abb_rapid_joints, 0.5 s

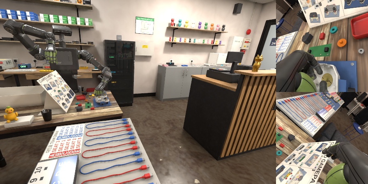R joints 142 24 -114 116 95 -69 87, 424 -44 1107, 0 0 -100, 100 0 0, 96, tips 15 -12 123, 21 106 124, 4 106 125, -13 107 122, -28 104 102. L joints 40 43 -33 74 80 -71 -50, 540 293 785, -1 1 -100, -53 85 1, 7, tips 17 -31 107, 18 -62 108, 6 -44 74, -10 -40 66, -22 -39 60. Torso joints 380. Base. Camera 1747 137 1244, -86 40 -32, 41 91 4
T_ROB_R: MoveAbsJ [142.2,24.2,-113.8,115.6,95.5,-68.6,87.4], vmax, fine, tool0;
T_ROB_R: g_MoveTo 96.0;
T_ROB_R: Set_thumb [15.0,-12.0,123.1];
T_ROB_R: Set_index [21.1,105.6,124.2];
T_ROB_R: Set_middle [3.9,106.3,125.3];
T_ROB_R: Set_ring [-12.5,106.7,121.6];
T_ROB_R: Set_little [-28.1,104.4,102.2];
T_ROB_L: MoveAbsJ [40.5,43.4,-33.4,74.2,79.9,-70.7,-50.1], vmax, fine, tool0;
T_ROB_L: g_MoveTo 6.6;
T_ROB_L: Set_thumb [17.3,-31.3,106.7];
T_ROB_L: Set_index [18.2,-62.2,108.1];
T_ROB_L: Set_middle [6.5,-43.6,74.3];
T_ROB_L: Set_ring [-9.8,-40.2,66.0];
T_ROB_L: Set_little [-21.5,-39.1,59.7];
Set_torso [379.7];
Set_base [0.0,0.0,0.0];

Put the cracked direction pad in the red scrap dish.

T_ROB_L: MoveAbsJ [39.5,42.8,-33.5,73.0,79.7,-69.4,-51.5], vmax, fine, tool0;
T_ROB_L: g_MoveTo 7.0;
T_ROB_L: Set_thumb [17.3,-31.2,106.7];
T_ROB_L: Set_index [18.1,-62.4,108.1];
T_ROB_L: Set_middle [6.5,-43.6,74.4];
T_ROB_L: Set_ring [-9.8,-40.2,66.1];
T_ROB_L: Set_little [-21.4,-39.1,59.8];
